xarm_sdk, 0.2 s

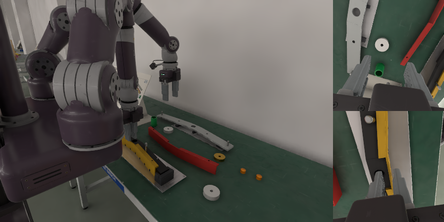R 274 22 77, 0 0 -100, -100 -3 0, 18. L 498 33 201, 4 -2 -100, -99 -15 -4, 60. Base. Camera -69 -565 453, 63 69 -37, 74 -67 2
right.set_servo_cartesian([274.3, 21.8, 77.0, 179.9, -0.1, -88.4])
right.set_gripper_position(163)
left.set_servo_cartesian([498.5, 33.1, 201.5, -177.9, -1.4, -81.3])
left.set_gripper_position(543)
base.move(0.0, 0.0, 0.0)

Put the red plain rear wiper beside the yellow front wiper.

right.set_servo_cartesian([280.8, -7.2, 104.4, 179.9, -0.1, -79.4])
left.set_servo_cartesian([485.4, 19.3, 188.7, -179.4, -1.1, -61.7])
base.move(-0.1, 0.0, 0.0)
